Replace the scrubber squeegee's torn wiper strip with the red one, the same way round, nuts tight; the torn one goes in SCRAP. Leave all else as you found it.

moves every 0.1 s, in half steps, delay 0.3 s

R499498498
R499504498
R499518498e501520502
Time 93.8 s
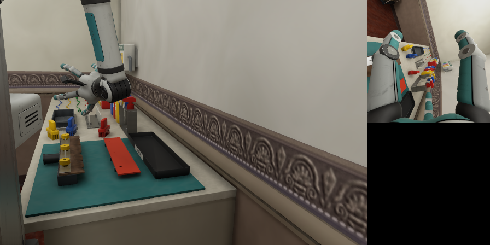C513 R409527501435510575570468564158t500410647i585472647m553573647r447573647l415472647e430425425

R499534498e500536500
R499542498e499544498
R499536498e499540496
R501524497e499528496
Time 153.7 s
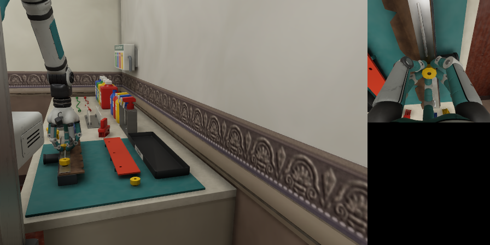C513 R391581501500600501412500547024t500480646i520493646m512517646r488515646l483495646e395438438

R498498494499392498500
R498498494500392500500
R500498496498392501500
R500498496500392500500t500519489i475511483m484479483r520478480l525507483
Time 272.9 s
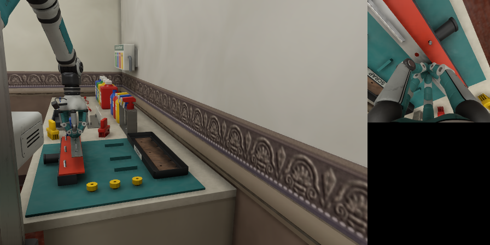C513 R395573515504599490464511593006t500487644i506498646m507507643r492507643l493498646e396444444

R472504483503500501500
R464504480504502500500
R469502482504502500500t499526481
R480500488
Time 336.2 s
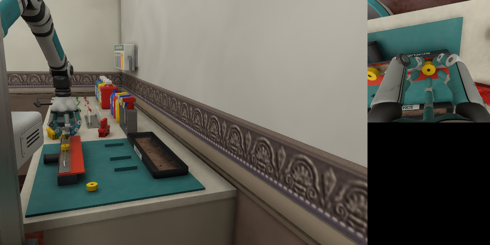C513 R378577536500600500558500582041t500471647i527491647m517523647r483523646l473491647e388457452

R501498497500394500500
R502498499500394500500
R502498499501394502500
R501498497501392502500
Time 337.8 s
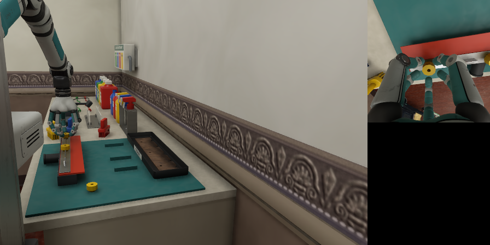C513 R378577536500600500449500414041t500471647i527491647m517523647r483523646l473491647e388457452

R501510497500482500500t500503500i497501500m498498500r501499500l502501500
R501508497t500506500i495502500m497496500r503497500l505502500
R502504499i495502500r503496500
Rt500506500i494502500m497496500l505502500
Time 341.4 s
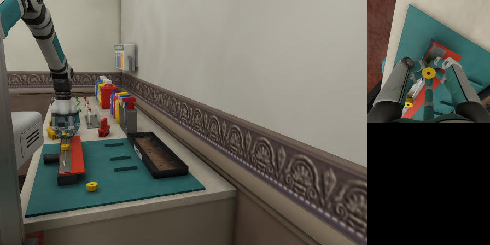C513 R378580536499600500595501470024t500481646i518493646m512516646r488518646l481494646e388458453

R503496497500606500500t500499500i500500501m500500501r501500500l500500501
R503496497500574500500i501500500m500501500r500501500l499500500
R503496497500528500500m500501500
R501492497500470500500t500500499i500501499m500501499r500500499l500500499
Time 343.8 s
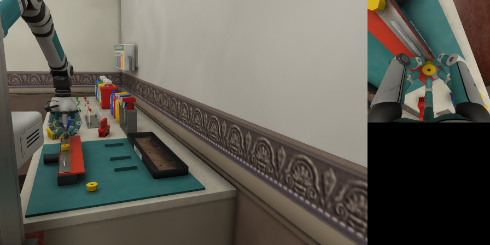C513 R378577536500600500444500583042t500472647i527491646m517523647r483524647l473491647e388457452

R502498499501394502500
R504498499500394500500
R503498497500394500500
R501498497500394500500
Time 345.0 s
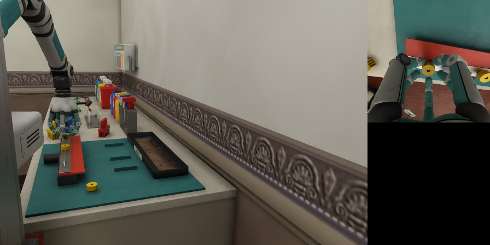C513 R378577536500600500479500402042t500472647i527491646m517523647r483524647l473491647e388457452

R501504497t500505500
Rt500505500i496502500m496495499r503496500l506502499
Rt500505500i494502500m496495500r503496500l506502500
Rt500503500m497495500r503496500l501500500
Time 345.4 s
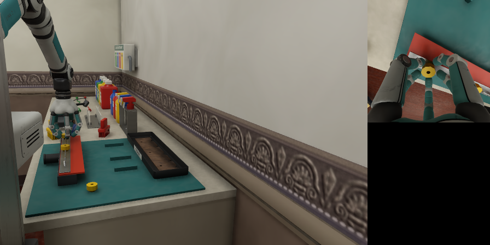C513 R378579536500600500491500400036t500475647i527491647m515521647r484522647l476492647e388458453

Rt500500499i495502500m500500499r503496500
R502500499500504500500i494502500m500500499r500499500
R502500499500540500500t500500499i494502499
R502500499500582500500t500510496i488504493m491487493r508489493l514505493
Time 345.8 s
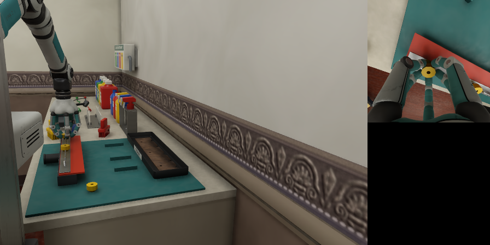C513 R378579536500600500491500400028t500477647i521493647m513518648r487518647l478493648e388458453

R501500497500604500500t500520490i476508483m483477483r516477483l527509483
R501498497500608500500t500527484i467511473m477469473r522469473l536512473
R502498499500608500500t500525484i468512474l535511474
R502498499500608500500m478472474r518469474l535509474
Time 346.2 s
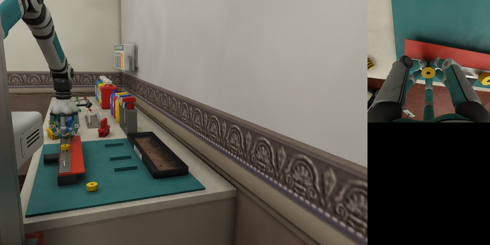C513 R378580536500600499445499417026t500479646i517493646m512516646r489518647l480494647e388459453

R502496499500608500500i469514475l535507475
R502496499500608500500i469515475m476473475r516468475
R502496499500608500500
R502496499500608500500i469516475r515467475l535506475
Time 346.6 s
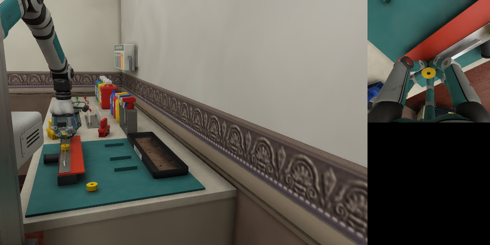C513 R378580536500600500402499481024t500481646i517492646m513515646r491518646l480496646e388459453

R502496499499608498500
R502496499499608498500
R503496501500608500500
R504496500500610500500
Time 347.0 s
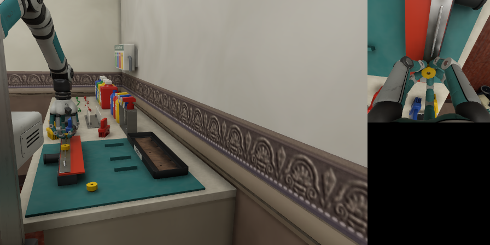C513 R378580536499600500412500548024t500480646i517492646m513515646r491518646l481495646e388458453

R504496500500610500500i470516474m476473474r515467474
R504498499500608500500
R504496499500608500500
R504496499500608500500i470517475r515467474l535506474
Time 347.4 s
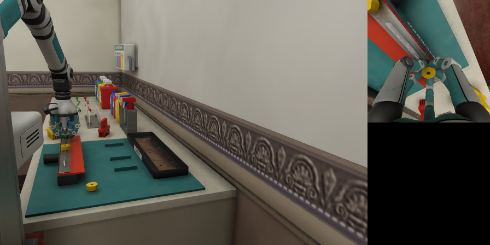C513 R377580536500600500483500598024t500480646i517492646m512515646r490518646l481494646e388459453

R506496498500608500500
R506496498500608500500
R506496498500610500500
R505496496500610500500
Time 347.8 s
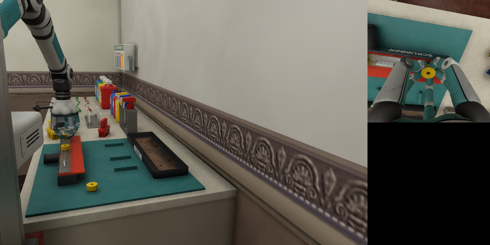C513 R377580536500600500550500587024t500480646i517493646m512516646r490517646l481494646e388459453

R505496496500608500500
R505496496498608501500
R505496496498608501500
R502498495500608500500i471517476m478472474r515467474l535508474
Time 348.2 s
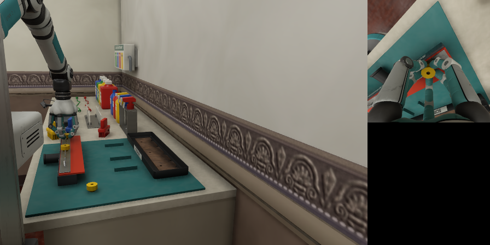C513 R378580536500600500597500525024t500480646i517493646m511516646r489517646l481493646e388458453

R502498495500608500500i471515477m480473476r517469475l534508476
R502496495500608500500t500512494i485508491m489486491r508484491l518504491
R502496495500608500500t500499500i500499500m500499500r501500500l501500500
R500498496500586500500m500501500r500501500l500500499
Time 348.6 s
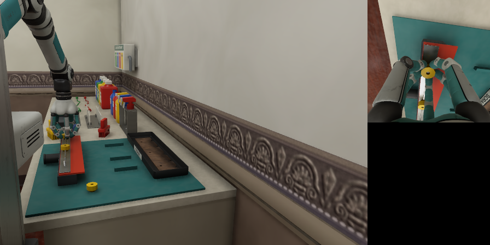C513 R378580536500600500580500440024t500480646i517494646m511516646r488517646l480493646e389459453

R501498497500544500500i501501499l500500499
R501494497500488500500t500500499i500501499m499501499r499500499l500500499
R501486497500436500500t500499499i501501499m500501499r498500499l499499499
R501482497500404500500t500496499i505500499m503504499r496504499l495498499
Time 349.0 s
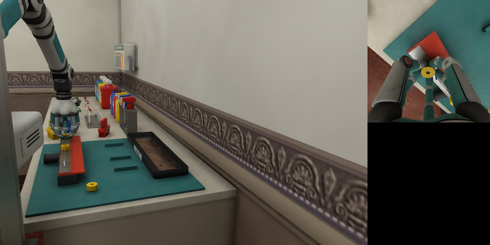C513 R378580536500600500534500406028t500477646i519491647m513517647r489519647l478493647e389458453

R502488499500394500500t500494500i508499500m505506500r496505500l494498500
R502496499500394500500t500495501i509499500r497504501l495499500
R501500497500394500500t500498501i505499501m503503501r498502501l498500501
R501498497500394500500i501500500l500501500
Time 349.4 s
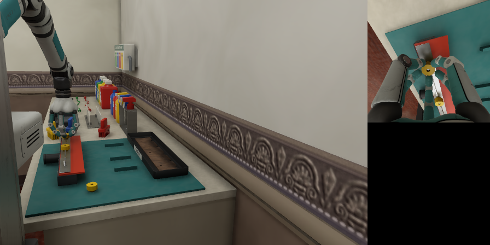C513 R378578536500600500575500434033t500475646i522492646m513519646r486520646l476491646e389457452

R501496497501394502500i499500500
R502498499501394502500i499500500
R502498499500392500500
R502498499500392500500
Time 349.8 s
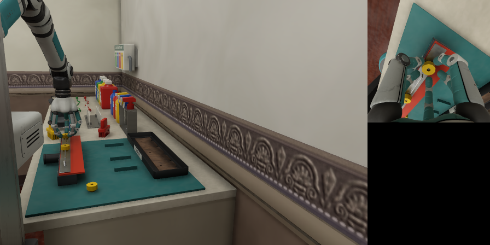C513 R378578536500600500599500515041t500471647i528491646m517524647r484523647l473491647e388457452

R501498497500394500500
R501498497500394500500
R501498497500394500500
R502498499501394502500
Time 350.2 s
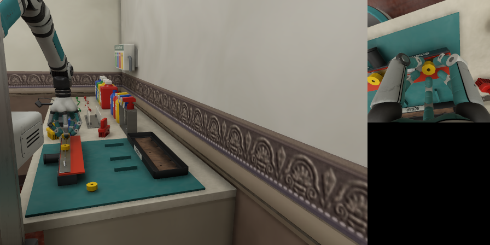C513 R378578536500600500559500581041t500471647i527491646m517524647r484523647l473491646e388457452

R502498499501394502500
R502498499500394500500
R501498497500394500500
R501498497500394500500
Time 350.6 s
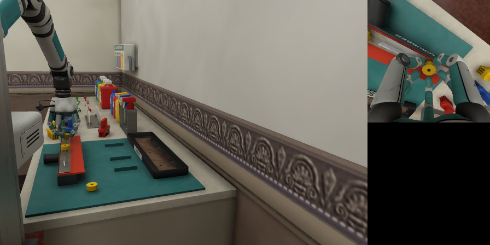C513 R378578536500600500495500600041t500471647i527491646m517524647r484523647l473491646e388457452

R501498497500394500500
R502498499500394500500
R502498499501394502500
R501498497501392502500
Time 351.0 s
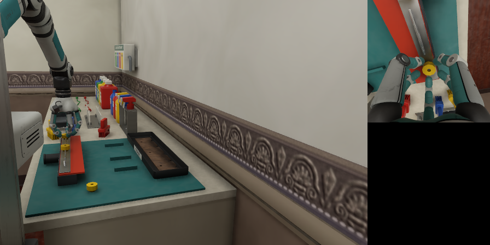C513 R378578536500600500426500567041t500471647i527491646m517524647r484523647l473491646e388457452

R501498497502392499500
R501498497502394499500
R502498499500394500500
R502498499500394500500
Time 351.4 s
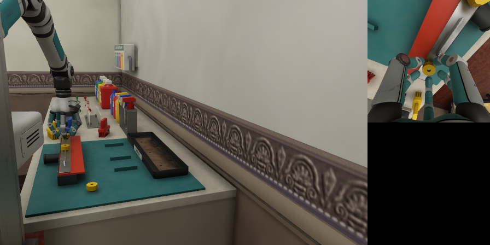C513 R378578536500600500401500485041t500471647i527491646m517524647r484523647l473491646e388457452

R501498497500394500500
R501498497501394502500
R501498497501394502500
R504502499500420500500
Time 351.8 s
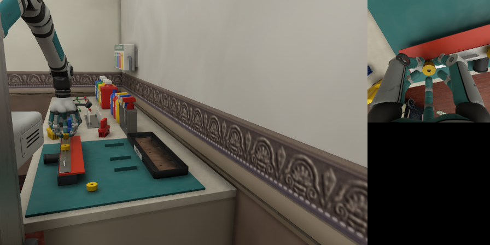C513 R378578536500600500440500420041t500471647i527491646m517524647r484523647l473491646e388457452

R504508499500462500500r500499500
R501510497t500504500i497501500m498497500r502497500l503501500
R501506497t500505500i496501500m497496500r503496500l505501500
R501502497t500505500i496501500m497496500r503496500
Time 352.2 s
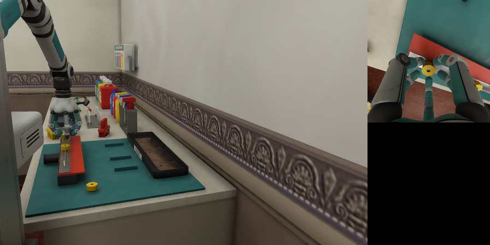C513 R378579536500600500491500400041t500471647i527491646m517524647r484523647l473491646e388458453

Rt500505500i495501500m497496500r503496500l505502500
Rt500505500i495501500m497496500r503496500l505502500
Rt500505500i495502500m497496500r503495500l505502500
Rt500500499i495502500m496496500r500499500l500500499
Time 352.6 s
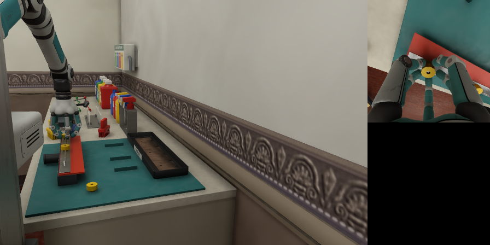C513 R378580536500600500491500400031t500477647i523492647m514519647r486519647l477492647e388459453

R502500499500528500500t500503498i498501499m498498498r502497498l503501498
R502500499500570500500t500513493i485505491m490486490r511485490l518506490
R502500499500598500500t500520489i477508484m485479483r516478483l527509484
R501498497500608500500t500522487i473509481m482476480r518474479l530509480
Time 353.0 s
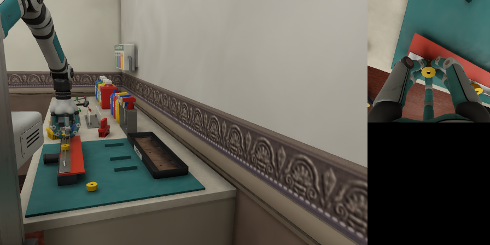C513 R378580536500600500484500401027t500478647i520493647m513517648r487518648l478493647e388459453

R501498497500610500500t500524485i469510477m478473476r520471475l532510477
R501498497500608500500t500525484i468510476m477473475r520470474l533511476
R501496497500608500500
R502496499499608498500
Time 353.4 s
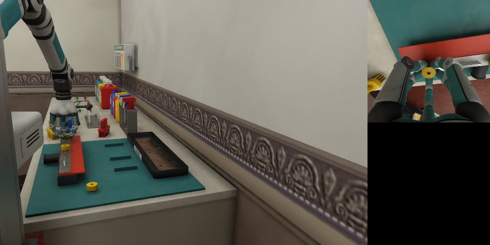C513 R378580536499600500420500439024t500481646i519494646m513515646r489517646l481493646e388459453

R502496499499608498500
R502496499500608500500
R502496499501608502500
R502496499500610500500
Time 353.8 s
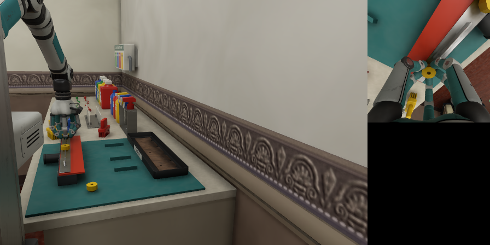C513 R378580536500600500401500514024t500481646i519494646m513515646r489517646l481493646e388459453

R502496499500610500500
R502498499500608500500
R504496499500608500500
R504496499500608500500
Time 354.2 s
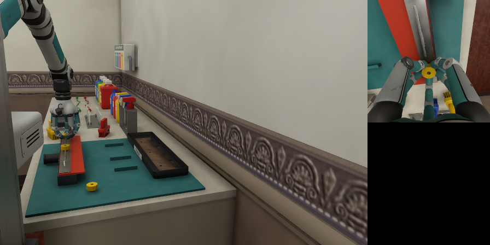C513 R378580536500600500441500581024t500481646i519494646m513515646r489517646l481493646e388459453

R504498499500608500500i468509476m476474475r519470474l532512476
R504496499500608500500
R504496499500608500500
R504496499500610500500
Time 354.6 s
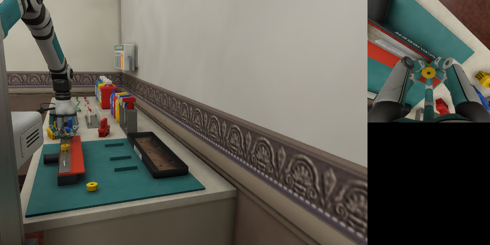C513 R378580536500600500506500600024t500481646i519494646m513515646r489517646l481493646e388459453

R504496499500610500500
R504496499500608500500
R504496499500608500500
R504498499500608500500
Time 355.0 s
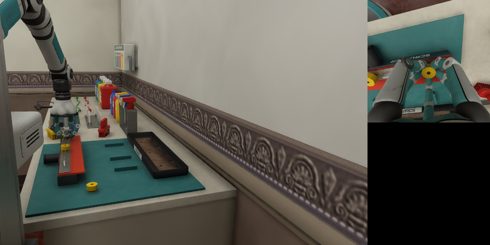C513 R378580536500600500576500565024t500481646i519494646m513515646r489516646l481493646e388459453

R504498499500608500500
R503496497500608500500
R503496497500610500500
R503498497500610500500t500516491i479505487m484483486r513480486l521509487
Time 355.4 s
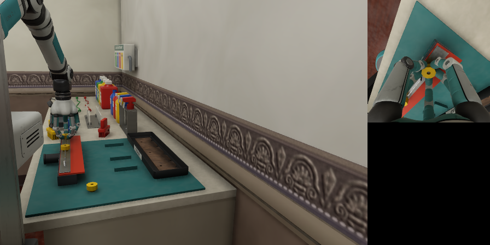C513 R378580536500600500598500482024t500481646i518494646m513516646r489516646l481493646e388459453

R503498497500608500500t500503498i496501498m497497498r502496498l504502498
R503496497500594500500t500499500i501500500m500501500r499500500l499500500
R503496497500556500500
R501496497500506500500t500500499m500501500r500500499
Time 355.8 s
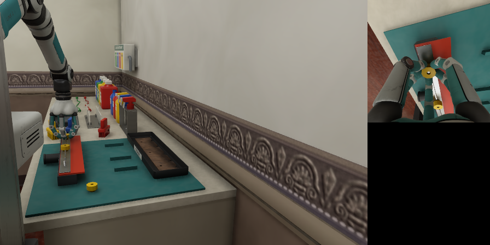C513 R378580536500600500556500417025t500480646i519494646m513516646r488517646l480493646e388459453

R502490499500450500500t500500499i500500499r500500499l500500499
R502484499500412500500t500497499i503499499m502503499r498503499l497499499
R501484497502396499500t500493500i506497500m503505500r496506500l494499499
R501492497500394500500i507497500r496506500
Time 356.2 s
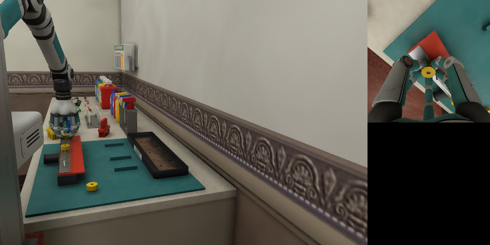C513 R378580536500600500548500412029t500478646i521494646m514517647r487518647l478492647e388459453

R501498497500394500500t500497501i504498501r497504501l497500501
R502500499501394502500r499501500l499500501
R502498499501392502500m500501500
R502496499500392500500
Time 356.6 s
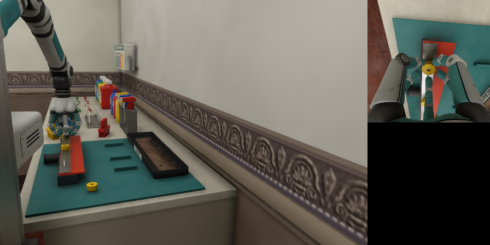C513 R378578536500600500596500471041t500471646i527491646m517522647r483524647l473491646e388458453

R501498497500394500500
R501498497500394500500
R503498497500394500500
R502498499500394500500
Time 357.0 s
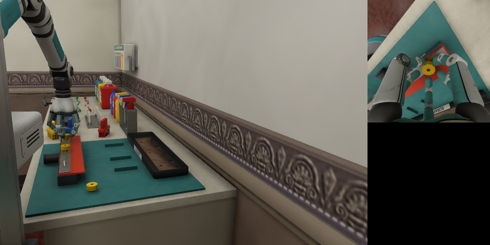C513 R378578536500600500588500547041t500472647i527491647m517523647r483524646l473491647e388458452

R502498499501394502500
R502498499501394502500
R501498497500394500500
R501498497500394500500
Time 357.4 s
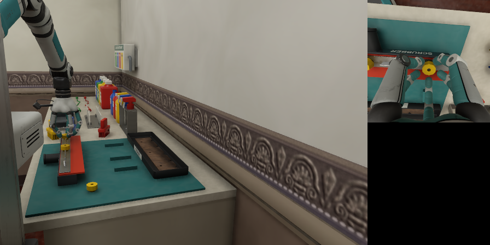C513 R378578536500600500530500595041t500472647i527491647m517523647r483524646l473491647e388458452

R501498497500394500500
R502498499500394500500
R502498499500392500500
R501498497500392500500
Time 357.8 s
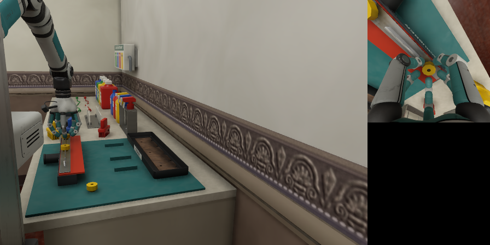C513 R378578536500600500454500589041t500472647i527491647m517523647r483524646l473491647e388458452

R501498497500394500500
R501498497501394502500
R502498499501394502500
R502498499500394500500
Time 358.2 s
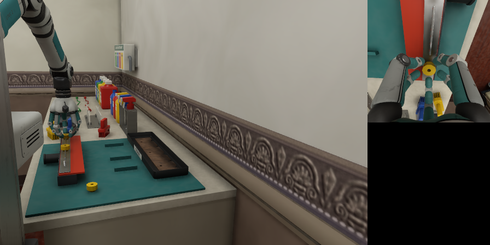C513 R378578536500600500405500530041t500472647i527491647m517523647r483524646l473491647e388458453

R502498499502394499500
R501498497503394501500
R503496497501394502500
R501498497500394500500
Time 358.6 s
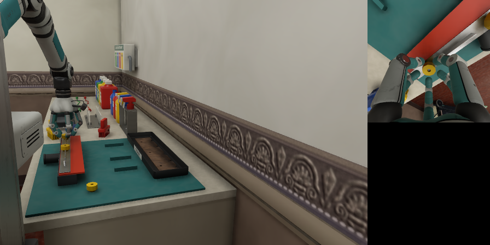C513 R378578536500600500411500454041t500472647i527491647m517523647r483524646l473491647e388458453

R502498499500394500500
R502500499500410500500
R502506499500450500500
R501512497500484500500t500503500i498501500m498498500r501498500l503501500
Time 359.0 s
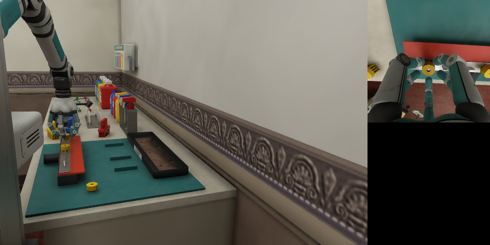C513 R378578536500600500469500405041t500472647i527491647m517523647r483524646l473491647e388458453

R501508497t500505500i495502500m497496500r503496500l505502500
R501504497t500505500
Rt500505500i495502500m497496500r503496500l505502500
Rt500505500i495502500m497496500r503496500l505501500
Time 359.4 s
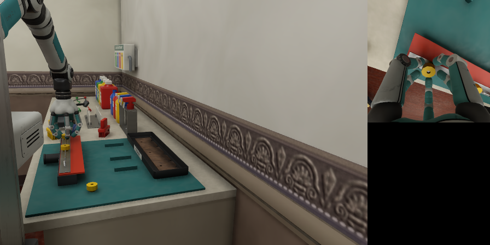C513 R378580536500600499491499400037t500474647i526491647m515521647r484522646l475492647e388459453

Rt500505500i495502500m497496500r503496500l505501500
Rt500500499i497501500m497496500r500499500l501500500
R501498497500516500500t500509495i488504493m492490493r507490494l513504493
R501500497500556500500t500519488i475508483m485479483r515479484l525508483
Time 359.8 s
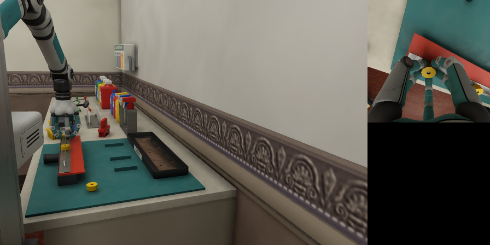C513 R378580536500600500491500400028t500479647i521493647m513517647r486519647l479493647e388459453

R502498499500590500500t500527483i466512473m479472473r521471474l535511473
R502496499500602500500i468512475m480473475r520472476
R502496499500604500500l534509475
R501496497502606499500l534508475
